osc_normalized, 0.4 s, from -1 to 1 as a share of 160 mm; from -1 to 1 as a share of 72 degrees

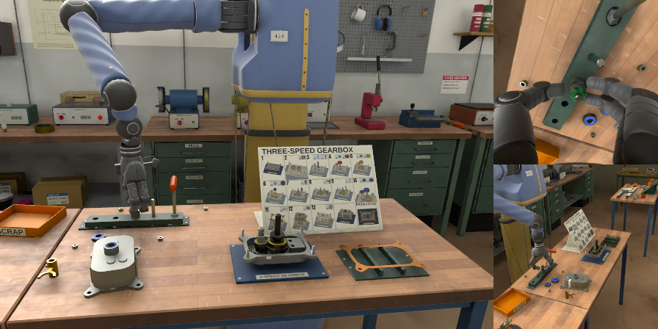R 575 -550 52, 2 0 -100, 88 47 2, 31, tips 0 -27 159, 15 26 160, -15 26 160. Base. Camera 1659 -272 552, -95 6 -31, 6 100 2

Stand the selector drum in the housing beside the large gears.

[0.003, 0.003, -0.005, 0.000, 0.000, 0.000, 0.73, 0.000, 0.027, 0.000, 0.000, -0.046, 0.001, 0.000, -0.040, 0.000, 0.000, 0.000, 0.000]
